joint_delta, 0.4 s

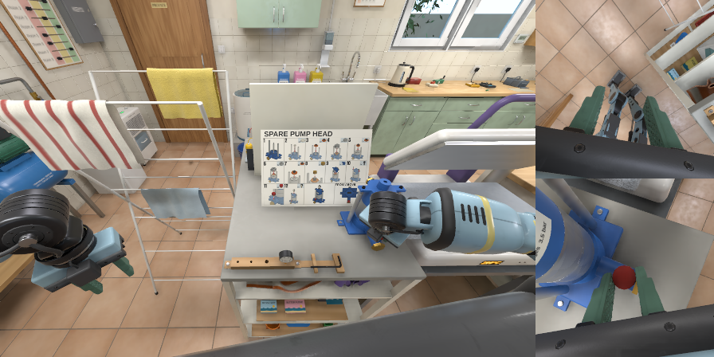R joints 73 69 -85 126 -134 96 122, 373 -406 70, 22 -45 -86, -90 -44 0, 27. L joints 82 70 -76 133 -96 92 -90, 319 297 141, 1 -1 -100, 48 -88 1, 48. Torso joints 511. Base. Head -8 40. Camera 105 -12 566, 76 -11 -64, -15 -99 0

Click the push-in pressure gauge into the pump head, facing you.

R502501501502502502499514
